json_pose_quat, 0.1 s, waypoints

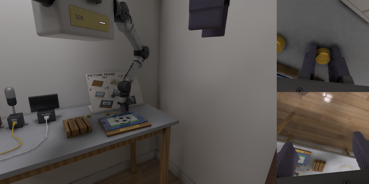R 577 -197 443, 0 0 -100, 0 -100 0, 94. L 7 315 14, 0 0 -100, 11 99 0, 24. Base. Camera 612 -470 398, -51 82 -25, 85 53 0
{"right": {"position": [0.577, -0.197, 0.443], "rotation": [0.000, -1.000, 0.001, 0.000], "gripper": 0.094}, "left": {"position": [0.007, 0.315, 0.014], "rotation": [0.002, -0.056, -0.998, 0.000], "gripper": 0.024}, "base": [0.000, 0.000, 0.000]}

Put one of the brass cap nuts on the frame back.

{"right": {"position": [0.567, -0.181, 0.434], "rotation": [-0.001, -1.000, 0.000, 0.000]}, "left": {"position": [0.007, 0.315, 0.015], "gripper": 0.000}}
